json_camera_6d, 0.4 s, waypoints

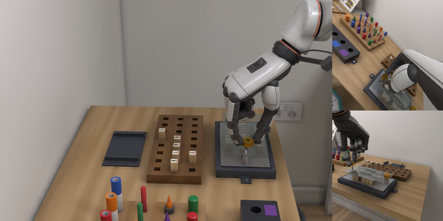R 183 59 1108, 1 89 45, -98 9 -16, 9, tips 22 44 177, 22 87 178, 10 64 89, -14 61 79, -31 59 72. Base. Camera 642, -2 -90 -44
{"arm": {"position": [0.183, 0.059, 1.108], "rotation": [0.180, 0.444, -0.878, -0.984, 0.087, -0.158], "gripper": 0.009, "thumb": [0.022, 0.044, 0.177], "index": [0.022, 0.087, 0.178], "middle": [0.010, 0.064, 0.089], "ring": [-0.014, 0.061, 0.079], "little": [-0.031, 0.059, 0.072]}, "base": [0.000, 0.000, 0.000]}

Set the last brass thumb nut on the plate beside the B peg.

{"arm": {"position": [0.182, 0.059, 1.109], "rotation": [0.180, 0.443, -0.878, -0.984, 0.088, -0.157], "gripper": 0.000, "thumb": [0.025, 0.071, 0.168], "index": [0.026, 0.062, 0.169], "middle": [0.010, 0.064, 0.088], "ring": [-0.014, 0.061, 0.079], "little": [-0.030, 0.059, 0.073]}, "base": [0.000, 0.000, 0.000]}
